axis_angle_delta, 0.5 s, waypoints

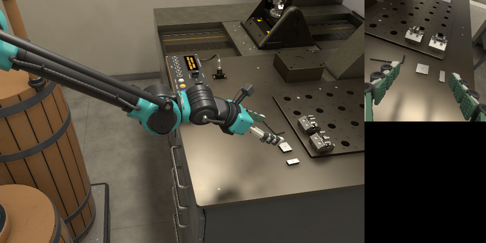R 141 814 104, -15 83 -55, 98 17 0, 88. Camera 773 464 709, -75 12 -65, 16 99 0

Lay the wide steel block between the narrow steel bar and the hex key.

position: 0.2 -0.6 0.2; rotation: 0.89 0.44 -0.13 0.1; gripper: 11.6
